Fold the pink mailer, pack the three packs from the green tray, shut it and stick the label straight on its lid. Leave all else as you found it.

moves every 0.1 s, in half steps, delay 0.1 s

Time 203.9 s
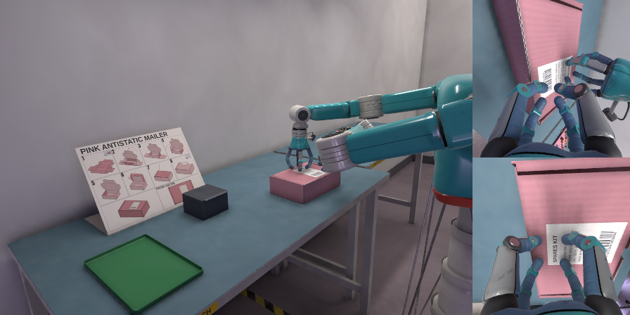C516 R562597555499600500492500400043t500473623i530500623m500529623r472500623e635541565 L582588534455567559415449493021t500515623i516500623m500481623r484500623e566552443

Rt500494501 Lm500503500
Rr494500502
hold
Rt500494502i499500500 L500500502
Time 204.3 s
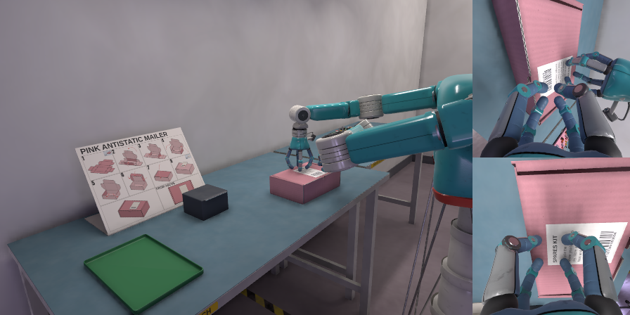C516 R562597555499600500492500400044t500472623i529500623m500529623r472500623e635541565 L582588534455567559415449493018t500515623i516500623m500484624r484500623e566552443

Rr494500502
Rr493500502
hold
Rt500494502
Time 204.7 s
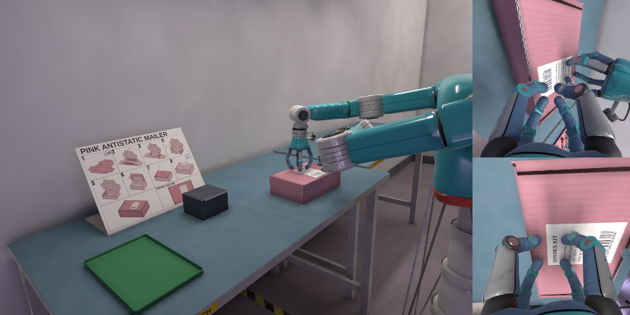C516 R562597555499600500492500400044t500472623i529500623m500529623r472500623e635541565 L582589535455567559415449493018t500515623i516500623m500484624r484500623e566552443

R506500501 L495494493497498497500t500503500i503500500m500497500r497500500
R509486496r492500502 L486486479491494494500
R514480493498498500500t500495501r494500501 L478480469488492491500t500503500
R515486489500494500500t500502499r501500499 L472476461484492490500
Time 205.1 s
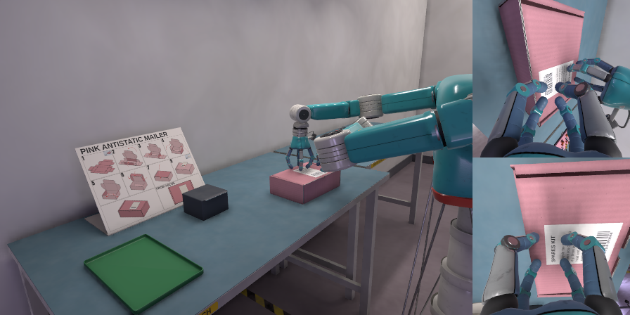C516 R564595554499600500493500400050t500466625i529500623m500529623r465500625e636540567 L578586530456573552412453493023t500518623i518500623m500482623r482500623e564550441

R514504491500492500500t500504499i501500500r505500499 L465472455482494488500t500504500i504500500m500496500r496500500
R510522494t500505499r505500499 L453470453485496486500t500503500i503500500e469472463
R505522497t500503499 L439470450485498486500e466468451
R503512497 L432468444485500486500
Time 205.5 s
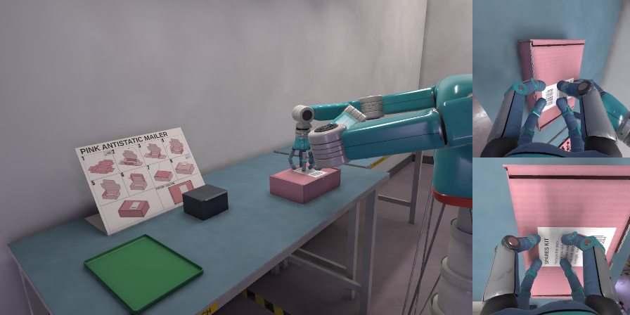C516 R565597553499600500496500400046t500469624i529500623m500529623r469500623e638542568 L569581520461582542409459495029t500521623i521500623m500479623r479500623e557544433

R506504493r502500500 L430468444487500487500
R510488490r502500500 L434472447487500487500
R518480482t500502500r502500500 L446476457488500491500
R524484473r501500500 L462480467493500494500
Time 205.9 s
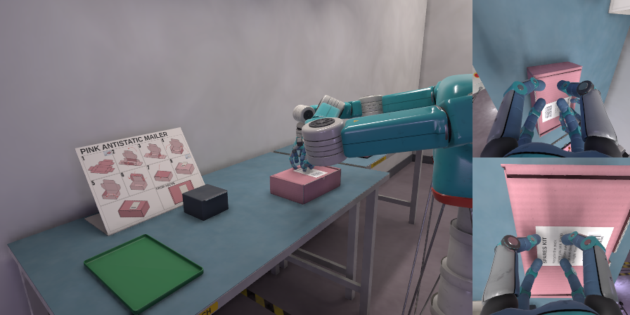C516 R568595551499600500496500400045t500471623i530500623m500529623r471500623e639542569 L554575508470589533405468500030t500521623i521500623m500478624r478500623e552539421

R524504475 L480486481497498497500
R513520487t500499500 L492494492
R505522495t500499500
Rr499500500 L502498500500500500500
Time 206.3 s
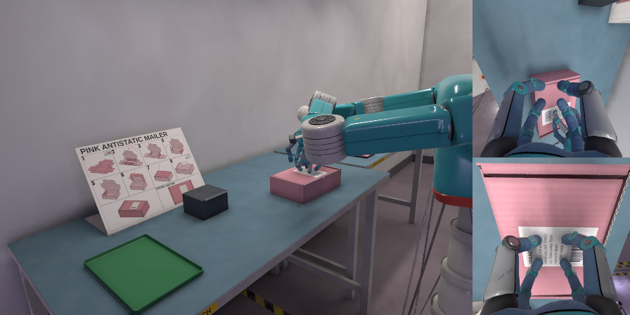C516 R570597548499600500496500400045t500471623i530500623m500529623r471500623e640544570 L552574506470590532405469499030t500521623i521500623m500478624r478500623e551538419

R505502495
R510486492e501488506
R518478483
R524484475 L502496498
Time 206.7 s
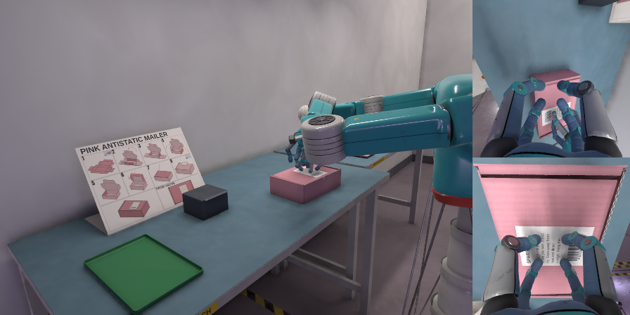C516 R572595546499600500496500400045t500470623i530500623m500529623r471500623e641542572 L552574507471590532405469499030t500521623i521500623m500478624r478500623e551538419

R524504475
R513522487
R505522495
hold
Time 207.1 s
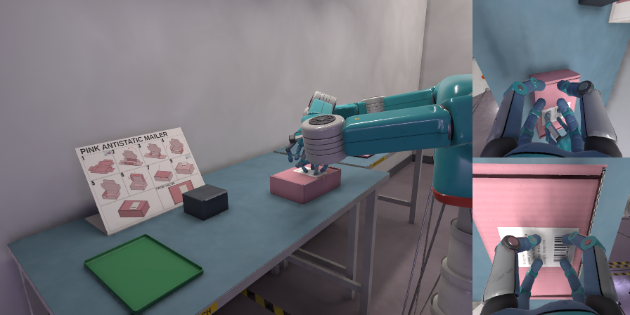C516 R575598543499600500496500400045t500471623i530500623m500529623r471500623e642544573 L552574506470590532405469499030t500521623i521500623m500478624r478500623e551538419

R503496497
R502470498
R511448506498500502500
R531440519499500506500
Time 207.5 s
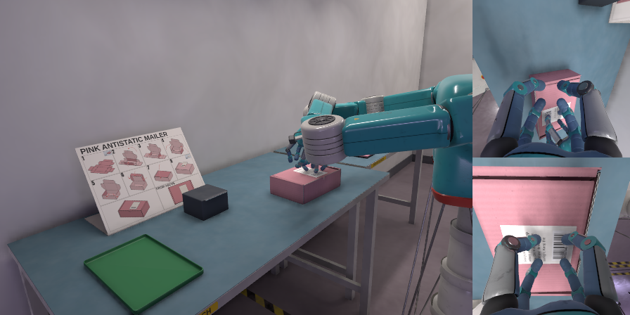C516 R576592543499600499496499400045t500470623i530500623m500529623r471500623e643542574 L552574506471590532405469499030t500521623i521500623m500478624r478500623e551538419

R557446539495500511500
R583450561492498517500
R601452573492498519500
R608454577493498521500
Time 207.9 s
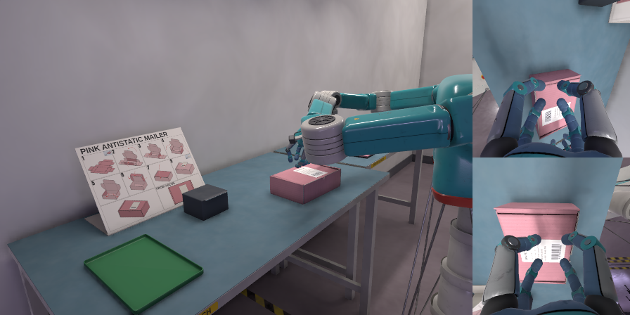C516 R592582556487599495497494400045t500470623i530500623m500529623r471500623e664539589 L552574507470590532405469499030t500521623i521500623m500478624r478500623e551538419

R599462569494498519500
R582470557495500515500
R553478536496500509500
R523488515
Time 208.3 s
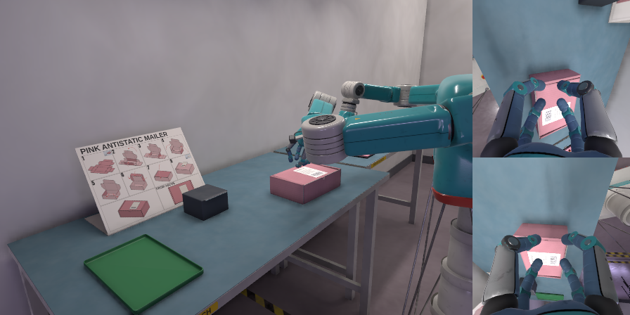C516 R610575568475596490498490401045t500470623i530500623m500529623r471500623e690534597 L552574506470590532405469499030t500521623i521500623m500478624r478500623e551538419

hold
hold
hold
hold
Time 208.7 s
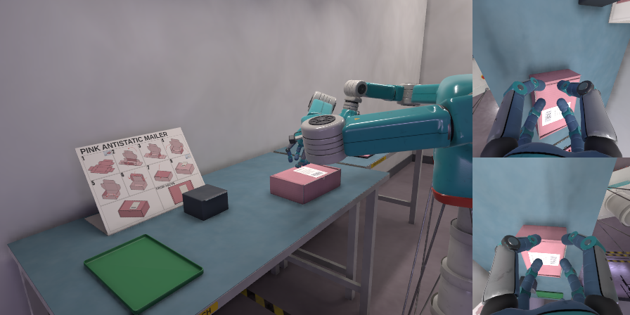C516 R610575568476597490498490401045t500470623i530500623m500529623r471500623e691534597 L552574506470590532405469499030t500521623i521500623m500478624r478500623e551538419

hold
L503496497
hold
hold
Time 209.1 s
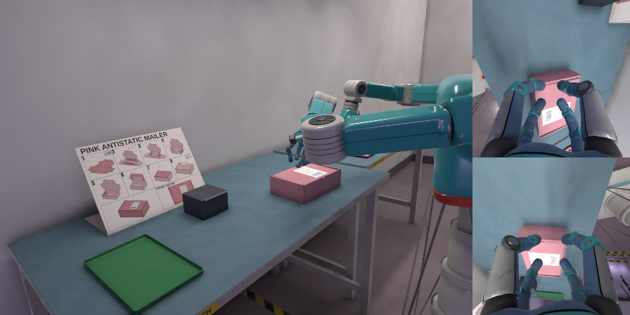C516 R610575568476597490498490401045t500470623i530500623m500529623r471500623e691534597 L552574506470590532405469499030t500521623i521500623m500478624r478500623e551538419

hold
hold
hold
hold
